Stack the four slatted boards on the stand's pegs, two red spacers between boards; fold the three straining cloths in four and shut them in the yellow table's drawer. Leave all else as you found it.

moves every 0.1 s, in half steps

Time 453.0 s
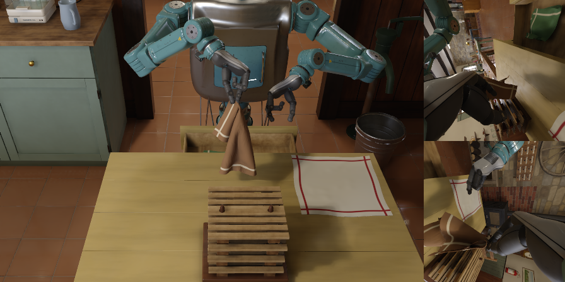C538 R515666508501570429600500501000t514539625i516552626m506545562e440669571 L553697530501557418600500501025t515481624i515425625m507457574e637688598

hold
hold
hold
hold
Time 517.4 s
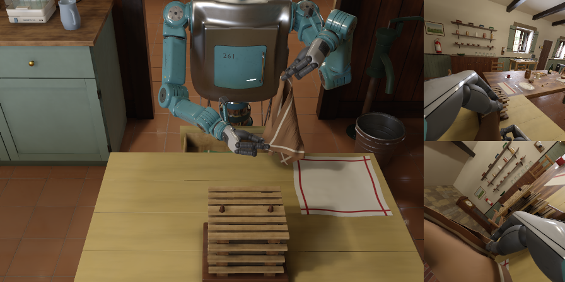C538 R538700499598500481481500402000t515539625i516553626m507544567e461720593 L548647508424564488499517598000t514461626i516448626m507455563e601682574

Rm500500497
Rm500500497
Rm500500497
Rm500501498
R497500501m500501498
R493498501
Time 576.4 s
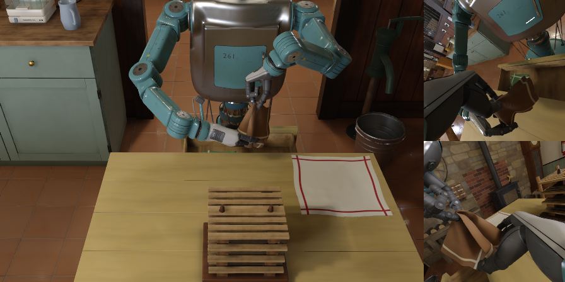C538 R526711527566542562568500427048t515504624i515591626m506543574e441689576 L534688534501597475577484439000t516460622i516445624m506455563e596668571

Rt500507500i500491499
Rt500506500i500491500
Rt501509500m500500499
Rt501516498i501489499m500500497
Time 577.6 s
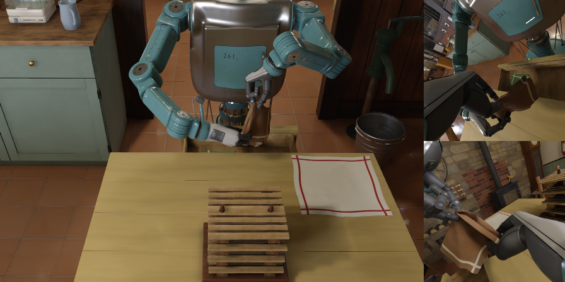C538 R526711527566542562568500427000t517542621i517558623m506543566e441689576 L534688534501597475577484439000t516460622i516445624m506455563e596668571

Rt500508498i501491498m500500497
Rt500509497i501491497m500501498
Ri501490497
Rt500510497i501489496m500501499
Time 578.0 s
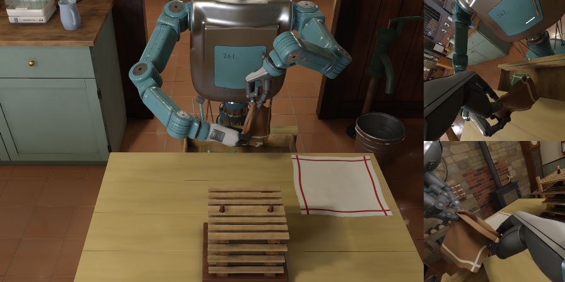C538 R526711527566542562568500427000t516543621i517558624m506544563e441689576 L534688534501597475577484439000t516460622i516445624m506455563e596668571

Rm500501499
hold
Rt501511496i502488496
hold
hold
Ri502487495
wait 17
R501498498495496502500 L502500501497498501500
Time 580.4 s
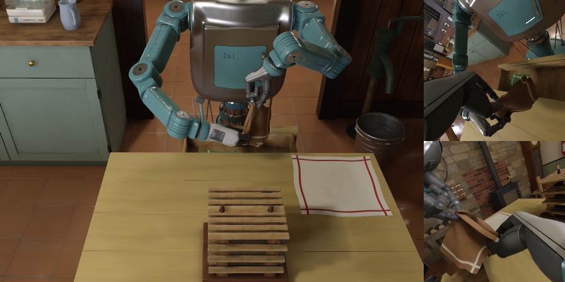C538 R526711527566542562568500427000t516543622i516558624m507545562e441689576 L534688534501597475578484439000t516460622i516445624m506455563e596668571

R500496494490492504500 L501502503497494503500
R499494491484490507500 L502504505496490505500
R498494488481488509500 L502506505493488506500
R501492487478484511500 L501508507493488506500
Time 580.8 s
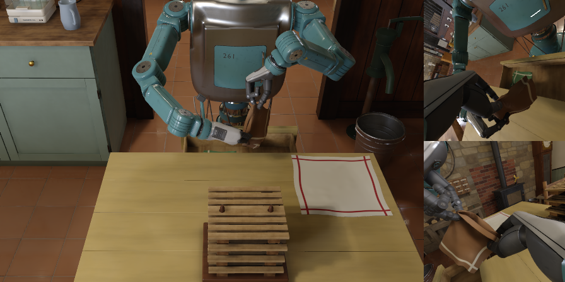C538 R525710525558553561575495434000t516543622i516558624m507545562e444686574 L534689535499596470582484446000t516460622i516445624m506455563e600671572

R501492487476484510500 L504508506493488506500
R503490488477484508500 L502506505493486506500
R502490490476486510500 L501506507493486506500
R503490493476486510500 L501506507493488506500
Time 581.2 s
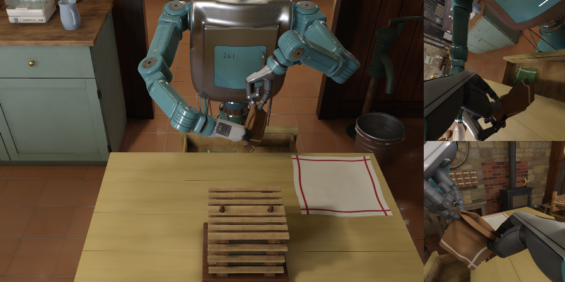C538 R525708522547568557582490444000t516543622i516558624m507545562e450681571 L534690536498594465588485455000t516460622i516445624m506455563e605674574

R504490491476484510500 L502506505493488506500
R504490491478484511500 L501506507495488507500
R506488492478486511500 L503508508493486506500
R508488490476486510500 L501508507493486506500
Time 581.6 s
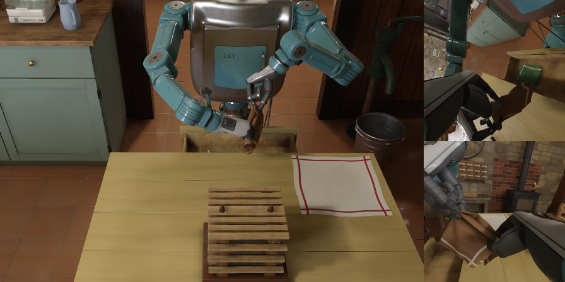C538 R526707520535580549589488456000t516543622i516558624m507545562e455676569 L535692538498592460593487465000t515460622i516445624m506455563e609678576

R512488492476484510500 L501506507493488506500
R512486492476484510500 L502506505493488506500
R513486495476486510500 L502506505493488506500
R514486497476486510500e514472497 L501506507493488506500
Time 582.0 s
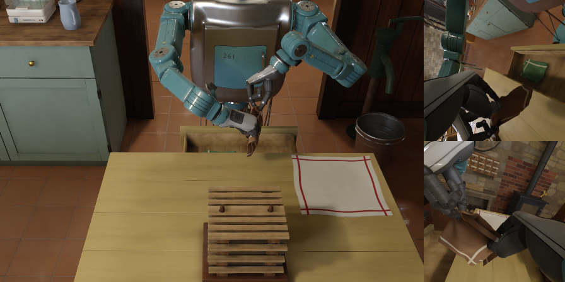C538 R528705518526588539594487467000t516543622i516558624m507545562e460671568 L535693538498590456596489473000t515460622i516445624m506455563e613681578

R513486499476484510500e512472496 L501506507493486506500
R513486501479484509500 L501506507493486506500
R514488502479486509500 L501508507493488506500
R514486502476486510500 L502506505493488506500
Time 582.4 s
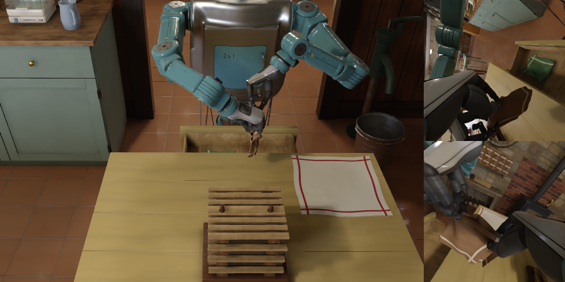C538 R531702517514596524598490482000t516543622i516558624m507545562e463666567 L535695540499587451599493485000t515460622i516445624m506455563e616684580

R516486504476484510500 L501508507493488506500
R517486505476484510500 L501508507491488505500
R517486505476486510500 L502506505491486505500e515508511
R516486504479486509500 L501506507493486506500
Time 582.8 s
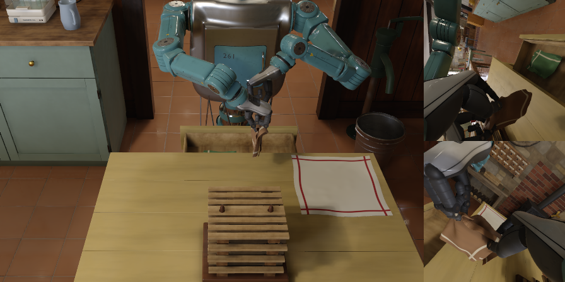C538 R534699518505600507600496494000t516543622i516558624m507545562e464662567 L536696541500584446600497495000t515460622i516445624m506455563e619686583

R516486504479486509500 L501506507495488507500
R514490503484490507500 L500504504496492505500
R510494502490494504500 L500502504497494503500
L499502502
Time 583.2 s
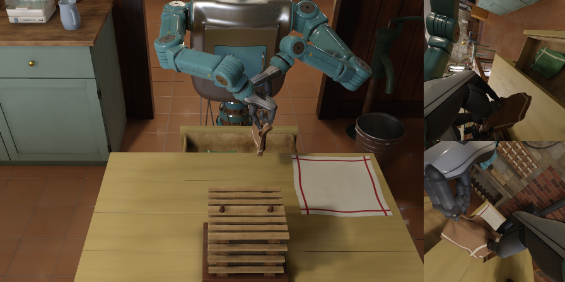C538 R537697518500600497600500501000t516543622i516558624m507545562e465660567 L536697542501582443600500502000t515460622i516445624m506455563e620688584

hold
hold
hold
hold
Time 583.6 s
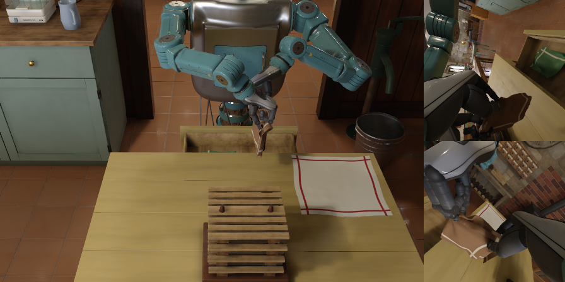C538 R537697518500600497600500501000t516543622i516558624m507545562e465659567 L536697542501582443600500502000t515460622i516445624m506455563e620688584

hold
R496504509 L496504509504500500500
R492508520 L492508518511500500500
R489514532 L490512530517500501500
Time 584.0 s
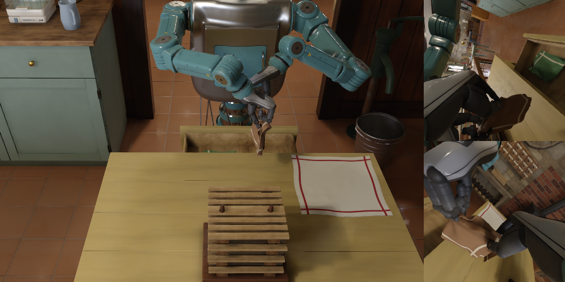C538 R535698521500600497600500501000t516543622i516558624m507545562e462660567 L535698545501585448600500502000t515460622i516445624m506455563e620688584

R488518540e454506502 L488516538520500499500
R488520545e453506504 L490518541522500500500
R489518547503498499500e456508506 L491518542523500501500
R492520546 L491518542522500500500
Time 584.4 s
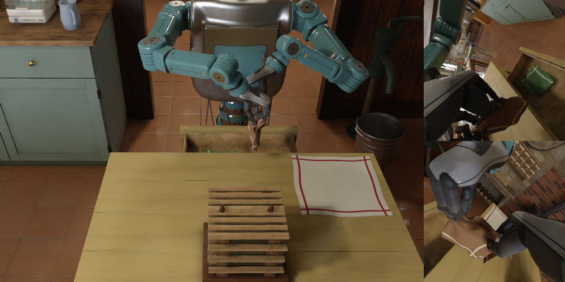C538 R533702531500600498600500502000t516543622i516558624m507545562e451662568 L533702554501592462600500502000t515460622i516445624m506455563e618690584

R494520545 L493518543522500500500
R496518546502500501500 L497518544522500500500
R499518549 L499518545520500499500
R502518553503500499500 L502518548520500499500
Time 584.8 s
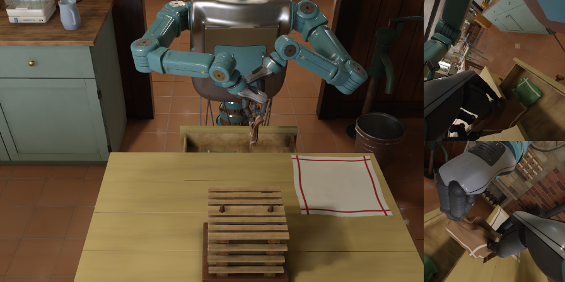C538 R533706542500600498600500502000t516543622i516558624m507545562e445664569 L532706565501597476600499502000t515460622i516445624m506455563e618692585

R502518557504500500500 L504518554522500500500
R505518556 L506518554521500502500
R507518551e488500504 L506518548519500501500
R510520539 L509520536515502500500
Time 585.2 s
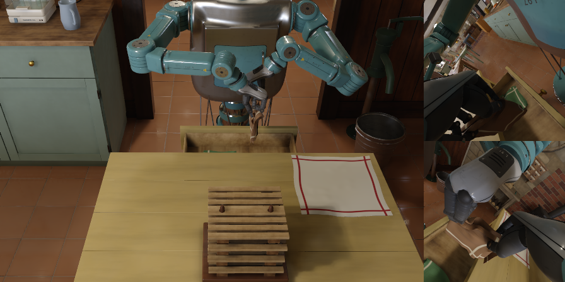C538 R534710553500600500600500502000t516543622i516558624m507545562e441666571 L533710576500600490600500502000t515460622i516445624m506455563e619695588

R512522524 L512522524511502500500
R519526512 L519526512509500499500
R528528505 L526528504507500499500
R536532502 L536532502504500500500
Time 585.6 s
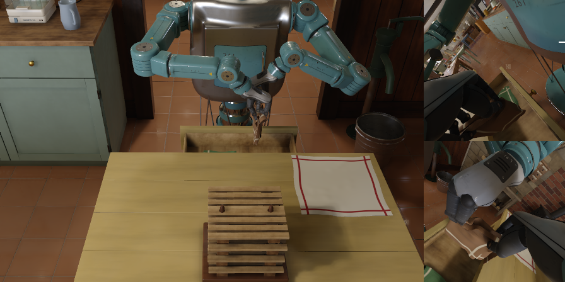C538 R539716556500600500600500502000t516543622i516558624m507545562e444668570 L538716578501600496600499501000t515460622i516445624m506455563e624698592

R544532503 L545534501504500502500
R549534501 L551534502504500500500
R551536502 L551536502
R549536501e549514496 L549538501503500499500
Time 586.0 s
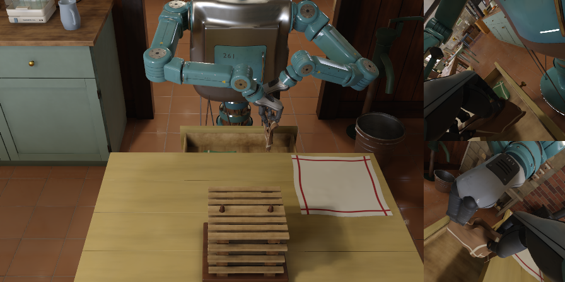C538 R548723556500600500600500502000t516543622i516558624m507545562e454672568 L548723579501600498600499501000t515460622i516445624m506455563e634699602

R547536502e546514498 L547536502502500501500
R542536502e541516500 L542536502
R540534502 L539536501
R539534501 L539534501
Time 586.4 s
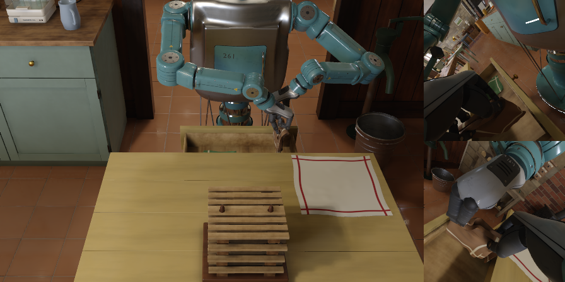C538 R559732557500600500600500502000t516543622i516558624m507545562e463676568 L558732579500600499600500501000t515460622i516445624m506455563e641698612

R537536500 L538536503
R532534500 L534536501
R527534503500500500500 L526534500
R517532501 L515530500
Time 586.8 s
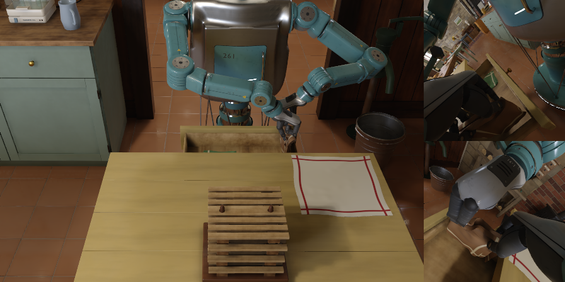C538 R565738557500600501600500502000t516543622i516558624m507545562e471680570 L564738579500600499600500501000t515460622i516445624m506455563e646696619

R504530500 L504528500
R490526498 L492526499
R477522497 L478524500
R473520497 L470522499
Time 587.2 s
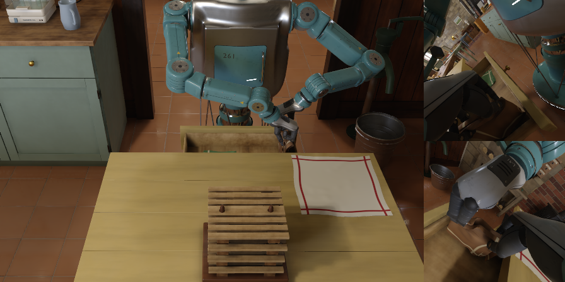C538 R562745557500600500600500502000t516543622i516558624m507545562e470684571 L562745579500600499600500501000t515460622i516445624m506455563e644699619

R471520497501500498500 L468520498501500498500
R471520497 L471518497
R469518496499500497500e467506501 L471518497499500497500
R470520499500500496500e469506502 L470520499500500496500
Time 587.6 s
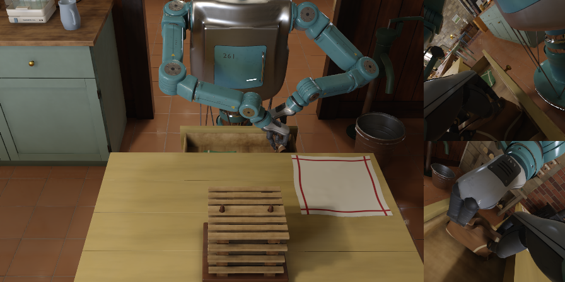C538 R556749556502600500600498502000t516543622i516558624m507545562e464686571 L556749578502600499600498501000t515460622i516445624m506455563e639704615

R472522499 L472522499
R473524497501500498500 L474524500499500497500
R473526497501500498500 L474526500499500497500
R475526498499500497500 L473526497501500498500
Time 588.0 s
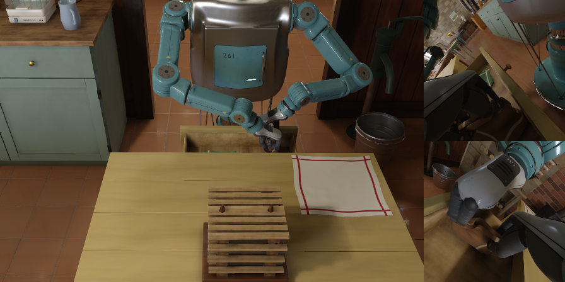C538 R550755556504600501600496502000t516543622i516558624m507545562e458689572 L550755578504600499600496501000t515460622i516445624m506455563e633709613

R473526497500502496500 L472526499501500498500
R473526497 L474526500499500497500
R472528499501500498500 L472526499500500496500
R470530499 L470530499
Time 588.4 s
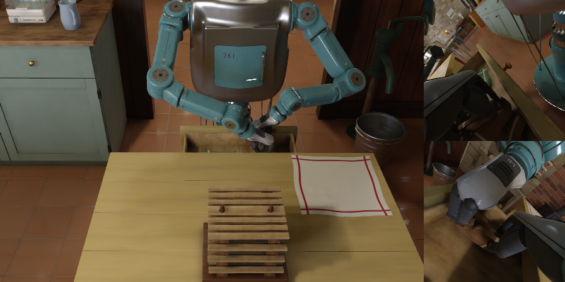C538 R544761556506600501600494502000t516543622i516558624m507545562e453693574 L544760578507600499600493501000t515460622i516445624m506455563e627713611

R468532498500500496500 L468530498499500497500
R470530499 L470530500499500497500
R473526497500500496500 L472526499500500496500
R477518497 L478520500
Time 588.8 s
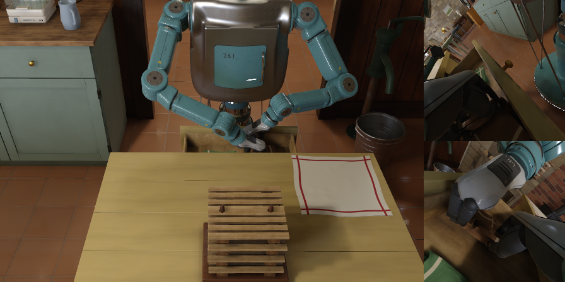C538 R538767556509600501600491502000t516543622i516558624m507545562e448697578 L538767577509600499600491501000t515460622i516445624m506455563e621717609

R481512499501500498500 L481512499501500498500
R487506499501500498500 L487506501501500498500
R491502501499500497500 L491500501499500497500
R494498500499500497500 L494498500499500497500
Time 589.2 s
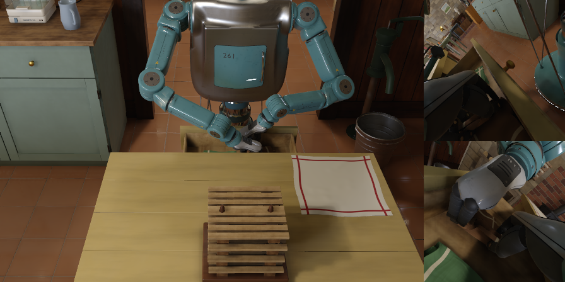C538 R536768555511599500599489502000t516543622i516558624m507545562e445698579 L535768577511599499599489501000t515460622i516445624m506455563e617718608

R494496500501500498500 L496496500
R496496500501500498500 L497496501501500498500
L497496501
R500498500
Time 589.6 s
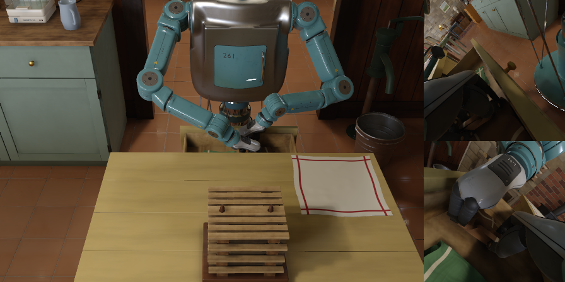C538 R535767555512599501599488502000t516543622i516558624m507545562e443698579 L534767577512599499599488501000t515460622i516445624m506455563e616718607

hold
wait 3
R501498498t500508497i501490497 Lt501489496i502511496m500500501
Rt500506498i501492498 Lt501496499i501505499m500502503
R500498500t500504499i501493498m500500501 L500498500t500506501i499495501m500501506
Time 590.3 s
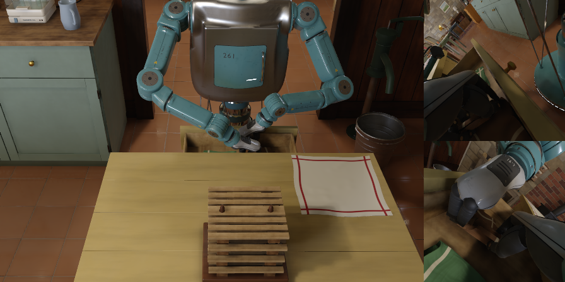C538 R535767555512599501599488502000t516543622i516558624m507545562e444698579 L535767577512599499599488501000t515460623i517445624m506456565e616718607

R500498500t499498500i500498499m500500504 Lt500509502i499492502m500501506
Rt499491502i500503501m500499509 L500498500t500510502i499491501m500500505
Rt499489502i499505501m500499507 Lt500506501i499495501m500500502
Rt499490501 L500500500498500499500m500500502
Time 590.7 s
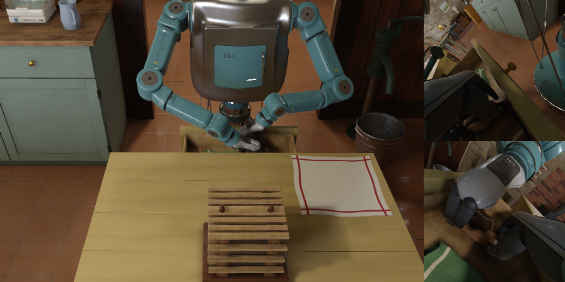C538 R535766555512599500599488502002t515536624i516561625m507544570e443698579 L534766577512599499599488501007t515469624i516437625m506456570e616718607

Rt500495500m500500502 Lm500500502
Rt500498500m500500502 Li500501500
Rm500500502 Lm500500502
Rt500497500i500503500m500500502 Lt500503500i500498499m500500502
Rm499500502 L500498500
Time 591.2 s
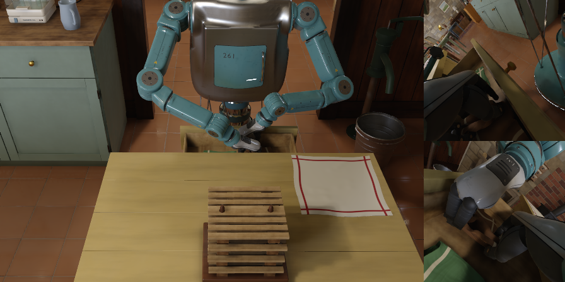C538 R535766555512599501599488502009t515530624i515564625m507544573e443698579 L534766577512599498599488501008t515470624i515437626m507456573e616718607

R500498500t500498500i500502500 Lm500500501
Rm500500501
Rt500497500i500503500 Lt500503500i500496500
hold
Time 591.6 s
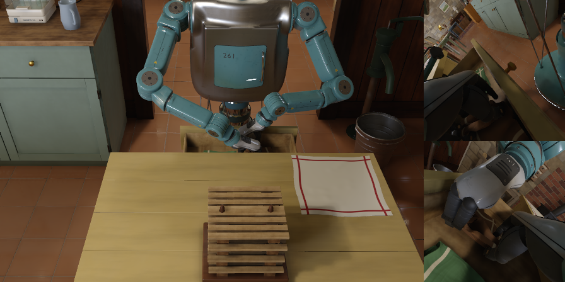C538 R535766555512599501599488502012t515528624i515566625m506544574e443698579 L534766577512599498599488501013t515473624i515434625m507456574e616718607

hold
hold
Rt501497500i500503500 L500498500t500503500i500497500
R500498500
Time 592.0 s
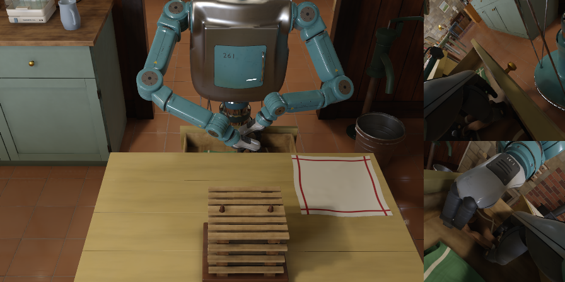C538 R535766555512599501599488502018t515524624i515569625m507544574e443698579 L534766577512599498599488501018t515476624i515430625m507456574e616718607

Rt500498500
L498500499
R497500501t500499500i500501500 Lt500501500
L498498499t500501500
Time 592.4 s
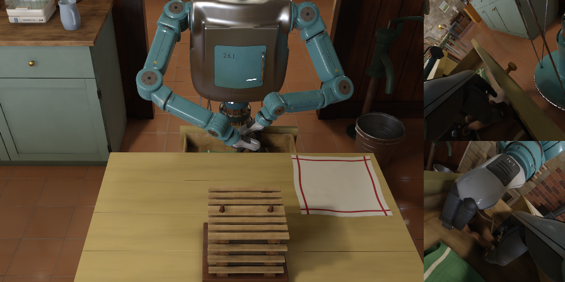C538 R535766555512599501599488502020t515523624i516571625m507544574e443698579 L534766577513599499599487501020t515477624i515429625m507456574e616718607

R494498500t500499500 L496498500501500503500
R490498498500500504500 L491498501500500504500
R486498498501500509500 L485498500499500508500
R483498499500500511500e496478490 L480498501500500511500
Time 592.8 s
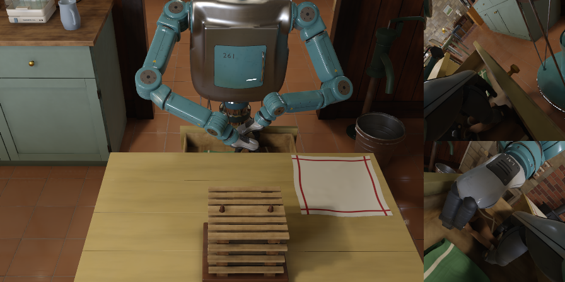C538 R533766555509600501600491501021t515522624i516572625m507544574e442697579 L532765577509600498600491501020t515478624i515429625m507456574e616719607

R478496500499500513500 L478496500500500511500
R477496499500500511500 L478496500500500511500
R478494500501500509500 L478492500501500509500
R482488501 L480490501500500506500
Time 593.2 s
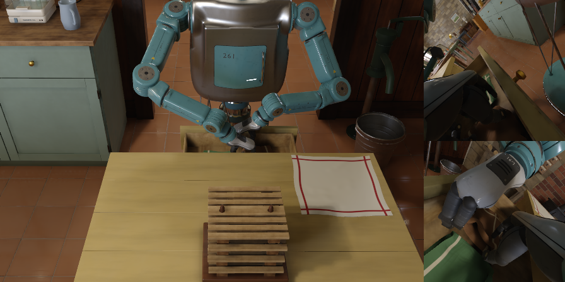C538 R527764555501600500600499501021t515522624i516572625m507544574e441692577 L527764577501600499600499501020t515478624i515429625m507456574e614720607

R485478500 L482480497
R485464500 L484464498
R486454498 L490454498
R484450498 L499450497500498500500
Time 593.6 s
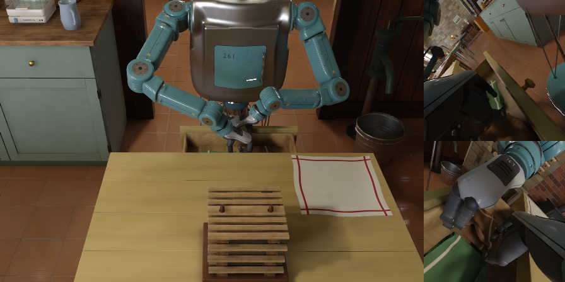C538 R524757555501600500600499501021t515522624i516572625m507544574e436688577 L524757577500600498600500501020t515478624i515429625m507456574e612719605

R481448499499502502500t500502500i500498500 L508448492498494499500t500499500
R477446497497506501500t500506499i500494499m500500498 L515446489496492500500t501493499i501505499m500500499
R478444495496508500500t500502500i500498500m499500500e469462502 L521444485494490500500t500499500i500499500m500500501
R478444495496508500500t500506499i500494499m500500499e471462503 L526444485494488500500t500495499i500504500m500500499
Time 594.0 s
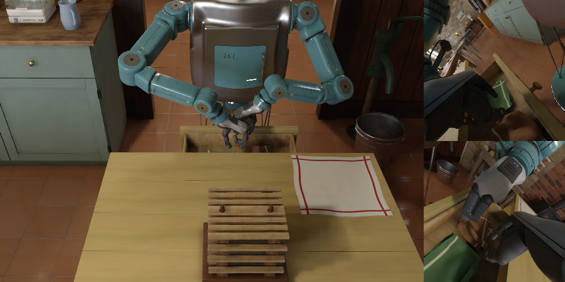C538 R519744554500600497600500497015t515526624i516568625m506544573e430681578 L528744574500600494600500508016t515475624i516430625m507456574e615716602

R477448493496510498500t500499500i499500500m500500501e471468507 L528448484496486500500t500502501i499499501m500500501
R477450493496512498500t500498501i500502501 L529450482497484501500t500498500i500501500
R480452492496516498500t500497501i500503501 L532454481497480501500t501493499i501506499m500500498
R481456488496520498500 L537456479497478501500t500501500i500501500m499500500
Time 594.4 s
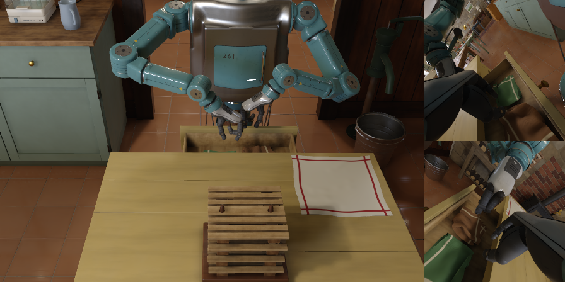C538 R514733552501600494599498486017t515524624i516569626m506543574e423675580 L534733570500600492598501522011t516471624i516434625m507456573e619712601

R479458487496522500500 L541456478497476503500i499499501
R480460485494522500500 L542458476497474503500i499497501
R484466487494520498500 L539468479497476501500m500500501
R489476491496516498500 L530478484500482500500
